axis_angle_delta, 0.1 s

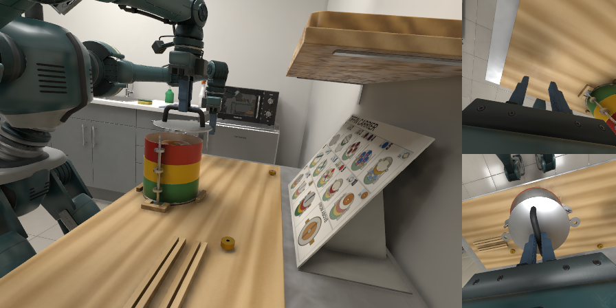R 432 4 1065, 0 1 -100, 0 100 1, 11. L 435 302 963, 0 0 -100, 17 -99 0, 41. Base. Camera 650 -600 1127, -14 96 -26, 98 18 11

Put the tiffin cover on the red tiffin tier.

right position: -1.2 -0.2 -0.3; rotation: 0.44 -0.52 -0.73 0.1; gripper: 0.0
left position: 0.0 0.0 0.0
base: 0.0 0.0 0.0
